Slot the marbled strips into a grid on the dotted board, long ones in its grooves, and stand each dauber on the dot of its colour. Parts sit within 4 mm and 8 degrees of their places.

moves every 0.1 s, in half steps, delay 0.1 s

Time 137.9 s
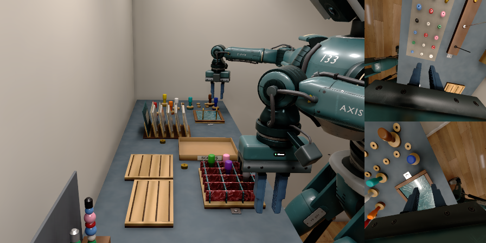C519 R543597635500600499596500472032e609543600 L537582374500600500400500498020e599535331

R503502581502506500500
R499502557502504500500
R497500531
hold
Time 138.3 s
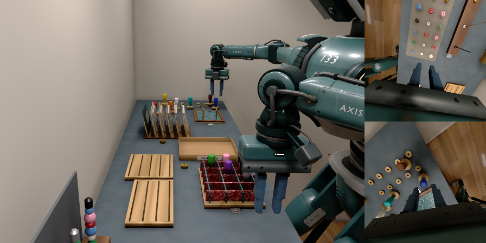C519 R544598648500600499595500468032e602539600 L537582374500600500400500498020e599535331

hold
hold
R498518500
R498534502
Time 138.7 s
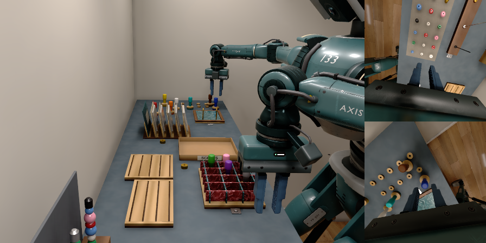C519 R543598648500600500595500469032e601538600 L537582374500600500400500498020e599535331

R498540502
R498534502
R500518500
R500506500
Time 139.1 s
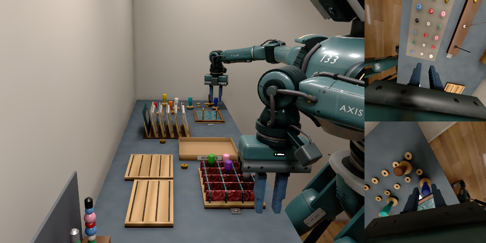C519 R543606649500600500595500468032e599538600 L537582374500600500400500498020e599535331

hold
R500500500500500500482
hold
hold
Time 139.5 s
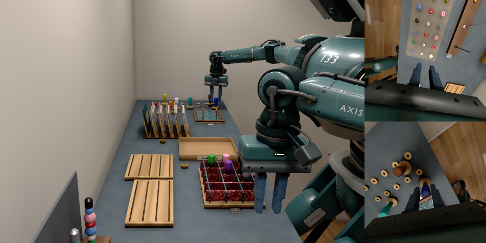C519 R543606649500600500595500468020e599538600 L537582374500600500400500498020e599535331

hold
hold
R500500500500500500493
hold
R500500500500500500504
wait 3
R500464500
R499428496
R497412478
